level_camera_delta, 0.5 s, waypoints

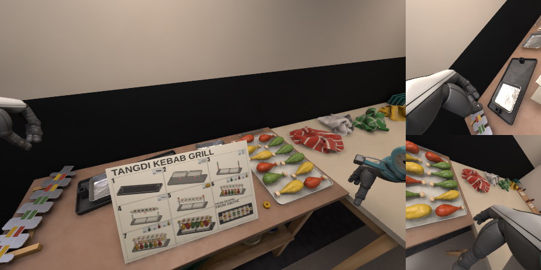R 489 450 313, -12 99 -12, 58 17 79, 96, tips 15 -12 123, 21 106 124, 4 106 125. L -410 239 301, 0 100 0, 10 0 -100, 10, tips 15 -35 125, 21 -59 125, 4 -59 125. Base. Head -6 36. Camera 572, 0 59 81, 100 0 0

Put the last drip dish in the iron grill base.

R500500500 L501500500500500500501t500500500i500500500 B497468586
